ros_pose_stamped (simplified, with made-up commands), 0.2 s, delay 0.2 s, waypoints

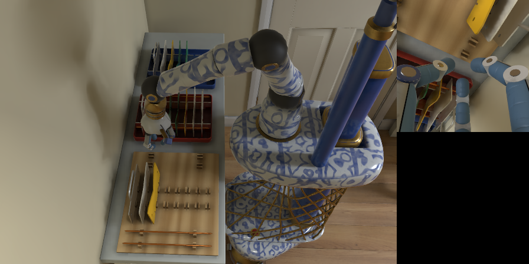R 478 125 162, 9 0 -100, 100 0 9, 23, tips 0 -20 147, 17 10 146, -17 10 147. Base. Camera 295 820 1143, 4 -60 -80, -100 -4 -2
pose: {position: {x: 0.4779, y: 0.1246, z: 0.1620}, orientation: {x: 0.705, y: 0.708, z: 0.028, w: 0.032}}
gripper: {position: 0.0233}
thumb: {thumb_x: 0.0000, thumb_y: -0.0198, thumb_z: 0.1467}
index: {index_x: 0.0169, index_y: 0.0100, index_z: 0.1465}
middle: {middle_x: -0.0171, middle_y: 0.0095, middle_z: 0.1466}
base: {forward: 0.0000, left: 0.0000, turn_left: 0.000}

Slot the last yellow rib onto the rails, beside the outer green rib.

pose: {position: {x: 0.4837, y: 0.1800, z: 0.1607}, orientation: {x: 0.710, y: 0.704, z: 0.011, w: 0.010}}
gripper: {position: 0.0240}
thumb: {thumb_x: 0.0000, thumb_y: -0.0203, thumb_z: 0.1468}
index: {index_x: 0.0170, index_y: 0.0103, index_z: 0.1471}
middle: {middle_x: -0.0173, middle_y: 0.0096, middle_z: 0.1466}
base: {forward: -0.0002, left: 0.0002, turn_left: 0.000}
